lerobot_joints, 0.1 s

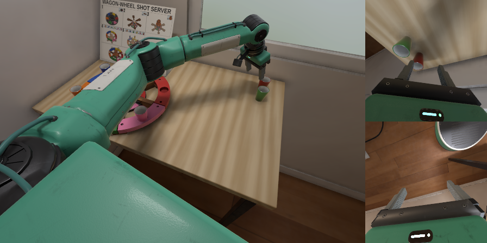R joints 30 117 -29 132 -70 78 -154, 337 -470 967, 0 0 -100, 0 100 0, 110. L joints 82 21 -75 64 74 -73 12, 814 100 895, 35 -22 -91, 50 87 -1, 64. Torso joints 532. Base. Head 32 50. Camera 120 39 1318, 54 33 -77, 52 -85 0
{"right_j1.pos": 30.4, "right_j2.pos": 116.6, "right_j3.pos": -29.2, "right_j4.pos": 131.6, "right_j5.pos": -70.2, "right_j6.pos": 78.0, "right_j7.pos": -153.9, "right_grip.pos": 100, "left_j1.pos": 82.1, "left_j2.pos": 20.9, "left_j3.pos": -75.3, "left_j4.pos": 64.0, "left_j5.pos": 73.7, "left_j6.pos": -72.9, "left_j7.pos": 11.8, "left_grip.pos": 59, "t1.pos": 531.7, "forward.pos": 0.0, "left.pos": 0.0, "turn_left.pos": 0.0, "pan.pos": 31.5, "tilt.pos": 50.3}

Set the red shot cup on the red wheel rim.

{"right_j1.pos": 30.5, "right_j2.pos": 116.6, "right_j3.pos": -29.2, "right_j4.pos": 131.6, "right_j5.pos": -70.1, "right_j6.pos": 78.0, "right_j7.pos": -153.9, "right_grip.pos": 100, "left_j1.pos": 82.6, "left_j2.pos": 13.8, "left_j3.pos": -75.0, "left_j4.pos": 54.3, "left_j5.pos": 72.6, "left_j6.pos": -70.7, "left_j7.pos": 9.2, "left_grip.pos": 59, "t1.pos": 531.6, "forward.pos": 0.0, "left.pos": 0.0, "turn_left.pos": 0.0, "pan.pos": 31.5, "tilt.pos": 50.4}
